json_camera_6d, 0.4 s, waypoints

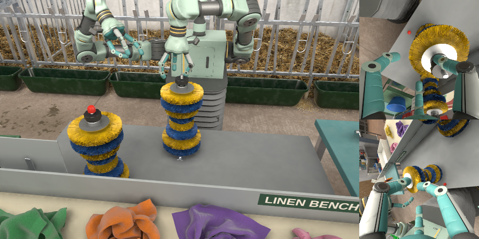R -200 -246 1038, 51 86 -4, -21 17 96, 54, tips 0 -28 147, 3 1 145, -63 37 147. L -17 -183 1070, -7 83 55, 90 29 -32, 81, tips 0 42 146, 45 -26 147, -44 -26 146. Base. Camera 807, 0 -82 -57
{"right": {"position": [-0.200, -0.246, 1.038], "rotation": [-0.837, 0.478, -0.267, -0.211, 0.168, 0.963], "gripper": 0.054, "thumb": [0.000, -0.028, 0.147], "index": [0.003, 0.001, 0.145], "middle": [-0.063, 0.037, 0.147]}, "left": {"position": [-0.017, -0.183, 1.070], "rotation": [0.428, -0.471, 0.771, 0.901, 0.288, -0.325], "gripper": 0.081, "thumb": [0.000, 0.042, 0.146], "index": [0.045, -0.026, 0.147], "middle": [-0.044, -0.026, 0.146]}, "base": [0.000, 0.000, 0.000]}

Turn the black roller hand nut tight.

{"right": {"position": [-0.204, -0.242, 1.037], "rotation": [-0.836, 0.482, -0.262, -0.208, 0.164, 0.964], "gripper": 0.053, "thumb": [0.000, -0.028, 0.147], "index": [0.003, 0.001, 0.145], "middle": [-0.063, 0.037, 0.147]}, "left": {"position": [-0.042, -0.148, 1.024], "rotation": [0.248, -0.513, 0.822, 0.966, 0.196, -0.169], "gripper": 0.090, "thumb": [0.000, 0.056, 0.147], "index": [0.046, -0.027, 0.146], "middle": [-0.045, -0.026, 0.146]}, "base": [0.001, 0.000, 0.000]}
